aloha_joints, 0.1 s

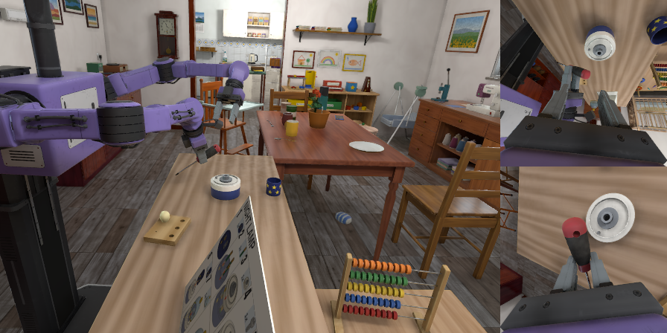R joints 95 10 82 92 73 66 40, 461 150 928, 12 44 -89, 45 -82 -35, 27. L joints 113 52 71 77 106 110 59, 533 233 1055, -21 -57 -79, 94 -34 0, 56. Torso joints 716. Base. Camera 643 -925 1328, 0 93 -37, 100 2 5
[1.972, 0.905, 1.233, 1.347, 1.852, 1.912, 1.022, 0.59, 1.659, 0.172, 1.435, 1.609, 1.281, 1.144, 0.694, 0.29, 0.716, 0.000, 0.000, 0.000]

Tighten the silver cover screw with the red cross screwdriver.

[1.972, 0.905, 1.233, 1.347, 1.852, 1.912, 1.022, 0.59, 1.672, 0.172, 1.439, 1.591, 1.293, 1.111, 0.508, 0.18, 0.716, 0.000, 0.000, 0.000]
